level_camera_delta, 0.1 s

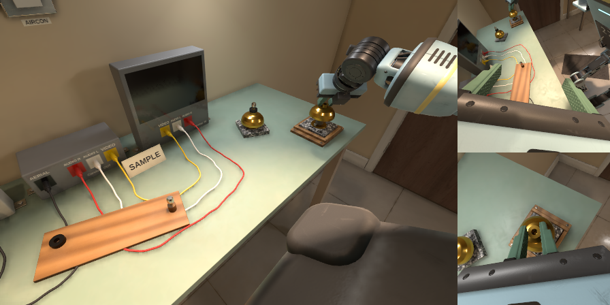R 302 308 615, 4 78 63, 100 0 -6, 22. L -284 136 65, 71 51 49, 29 42 -86, 110. Base. Camera 1219, 0 64 77, 100 0 0

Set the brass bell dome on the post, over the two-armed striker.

R500503500500500500478 L500500500
